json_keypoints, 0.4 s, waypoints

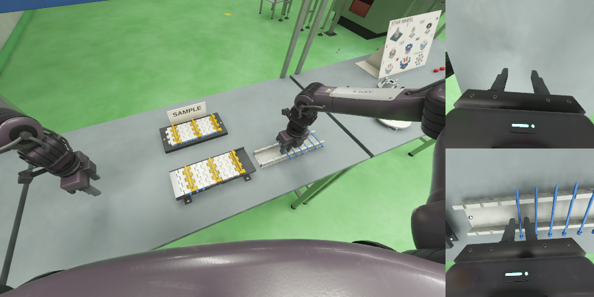R 527 -310 35, 0 0 -100, 29 -96 0, 19. L 394 397 112, 0 0 -100, 95 32 0, 50. Base. Camera 128 -5 666, 56 -5 -83, -8 -100 0
{"right": {"points": [527.4, -310.6, 154.6, 521.6, -291.8, 34.7, 532.8, -329.1, 34.6]}, "left": {"points": [394.4, 396.2, 231.5, 427.3, 408.0, 111.6, 361.3, 385.5, 111.5]}, "base": [0.0, 0.0, 0.000]}

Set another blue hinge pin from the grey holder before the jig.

{"right": {"points": [526.6, -311.4, 153.3, 523.8, -301.7, 33.3, 529.6, -320.9, 33.3]}, "left": {"points": [394.4, 396.0, 231.8, 427.2, 407.6, 111.8, 361.2, 385.1, 111.9]}}
